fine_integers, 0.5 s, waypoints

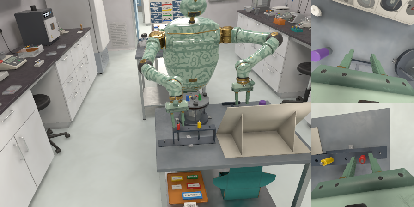R 674 -172 118, 29 4 -96, 12 -99 0, 38. L 485 230 109, 20 1 -98, 0 -100 -1, 50. Base. Camera 1685 -284 821, -87 0 -49, 4 100 -7
67418,-17185,11826,-30816,-1819,-4625,3816,48473,23028,10903,-31181,-7,-3198,4984,0,0,0

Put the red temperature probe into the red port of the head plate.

67415,-17233,11252,-30808,-1823,-4641,16,48481,23025,10900,-31182,-5,-3198,4984,2,-8,-3
